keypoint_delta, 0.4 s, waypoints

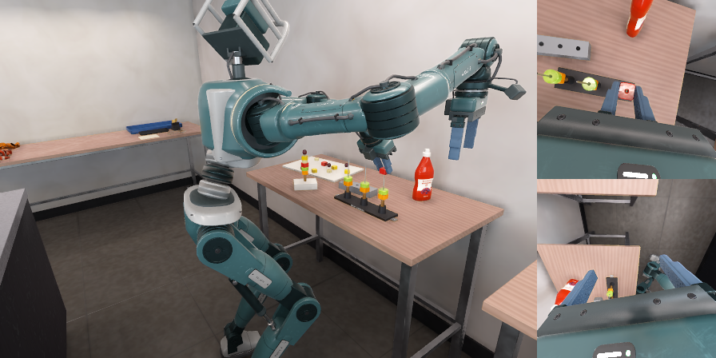R 445 211 723, 0 100 0, -69 0 -72, 110. L 368 347 999, 43 87 26, 52 -1 -85, 26. Base. Camera 518, -2 34 94, 100 6 0

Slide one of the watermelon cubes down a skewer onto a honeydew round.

L501536500497501504502500497 B500500500
